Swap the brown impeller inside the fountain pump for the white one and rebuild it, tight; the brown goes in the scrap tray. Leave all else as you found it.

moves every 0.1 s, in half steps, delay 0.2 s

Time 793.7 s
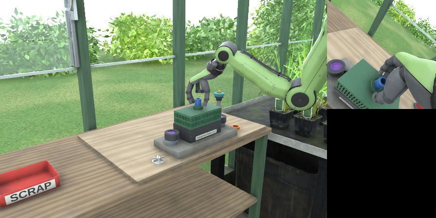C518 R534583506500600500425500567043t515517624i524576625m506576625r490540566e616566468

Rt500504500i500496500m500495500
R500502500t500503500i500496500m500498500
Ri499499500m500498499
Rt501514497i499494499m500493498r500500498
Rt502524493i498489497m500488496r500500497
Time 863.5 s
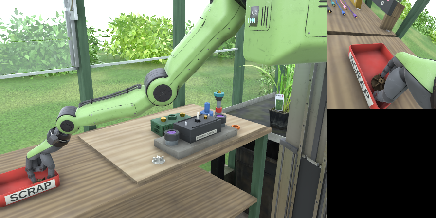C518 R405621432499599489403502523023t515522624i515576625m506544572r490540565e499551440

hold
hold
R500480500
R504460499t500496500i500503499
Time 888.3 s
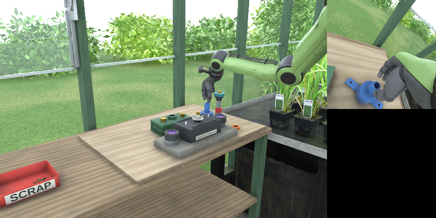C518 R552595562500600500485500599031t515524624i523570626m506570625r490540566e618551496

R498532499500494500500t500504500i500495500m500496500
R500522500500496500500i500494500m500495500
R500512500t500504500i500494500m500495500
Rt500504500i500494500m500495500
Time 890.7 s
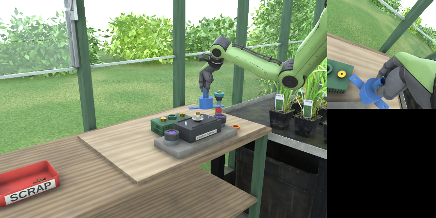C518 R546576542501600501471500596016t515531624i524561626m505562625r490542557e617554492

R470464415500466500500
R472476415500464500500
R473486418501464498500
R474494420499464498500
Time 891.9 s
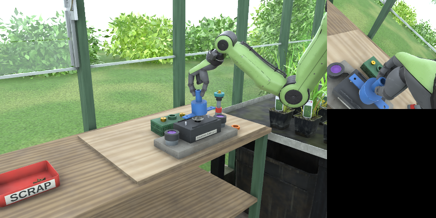C518 R534573505502600502424501565016t515531624i524561626m505562625r490542557e611564471

hold
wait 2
R499498502
hold
hold
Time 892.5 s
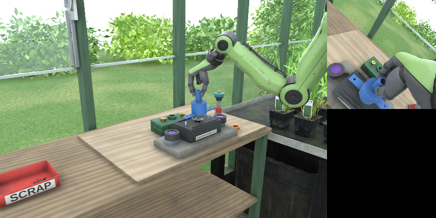C518 R534573505502600502424501565015t514531624i524561626m505562625r489543556e611564471

hold
R497502497501496502500
R495506495503494505500
R497514495
R499520498
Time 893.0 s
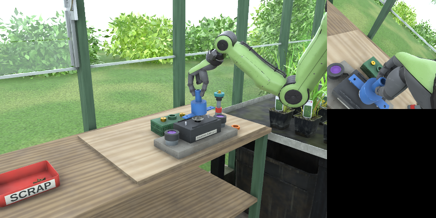C518 R533573505501600503423499564015t514531624i524561626m505562625r489543556e611564470

R500514500499500502500
R500506500
hold
hold
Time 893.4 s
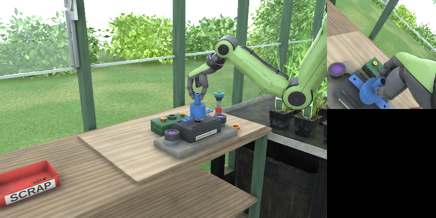C518 R533576505500600503423498564015t514531624i524561626m505562625r489543556e613565469

R500502500
R502506501
R502514501t503526490i497484494
R502520501
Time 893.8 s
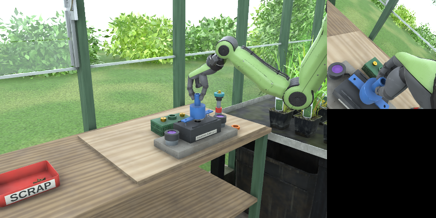C518 R533577505500600503423498564015t514531624i524561626m505562625r489543556e613565469

R500522500
R500520500
R500512500
hold
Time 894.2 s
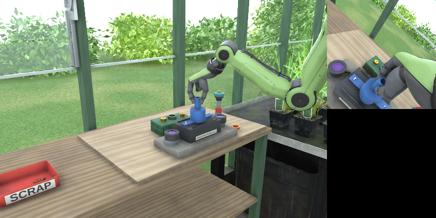C518 R533581505499600503423498563016t514531624i523561626m505562625r489543556e615566468

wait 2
Rt502514496i499492498m501494498
Rt501500500i500500501m500499500
Rt500499500i500501500m500501500
Rt500498500i500503500m499503500
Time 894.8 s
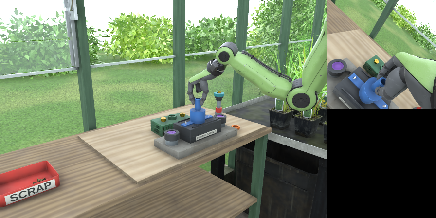C518 R533581505499600503423497563017t514530624i523562626m505563625r489543556e616566468

Rt500497499i500504499m500504499
Rt501494500i500508500m500507500r500499502
Rt501496500m501506500r500499505
Rm501503501
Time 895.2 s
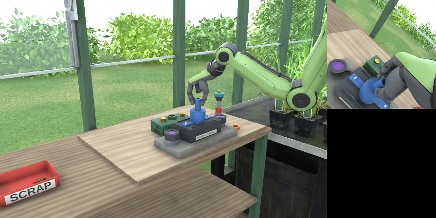C518 R533582505499600503423498563027t514525624i523566626m505568625r489543556e616566468

Ri501501499m501500500r501499505
Rr501499505
Rr500499504
Rr500499503
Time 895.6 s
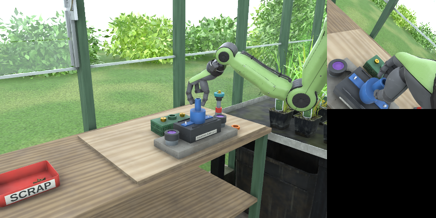C518 R533582505499600503423498563032t515523624i524570625m506571625r490541563e616566468

hold
hold
R500480500500502500500
R498458501
R483448510
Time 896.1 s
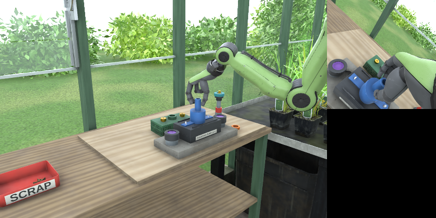C518 R533581505500600503423498563032t515523624i524570625m506570625r490540566e615566468

R467456522501500498500
R449488536501498496500
R434522544501494496500
R431548545503492497500
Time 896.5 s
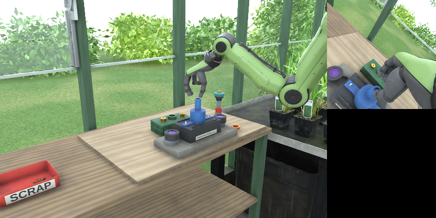C518 R529572508500600503423498564032t515523624i524570625m506570625r490540566e606562472

R434560544502494499500
R436564542502494499500
R439564541502494499500
R441560540502494499500
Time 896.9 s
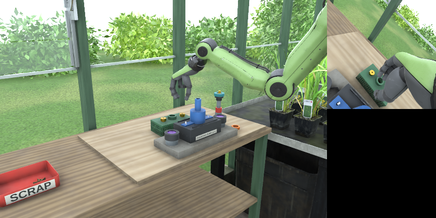C518 R515582518503600504420500560032t515523624i524570625m506570625r490540566e596556474

R446556537502494501500
R454546531502494501500
R466536524502496501500
R482520514
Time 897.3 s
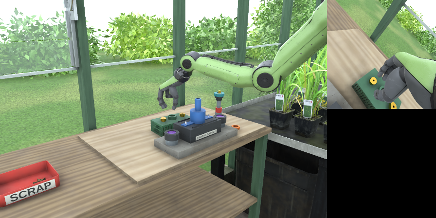C518 R503594526504600505418500557032t515523624i524570625m506570625r490540566e585548477

R493508504
R500502500
hold
hold
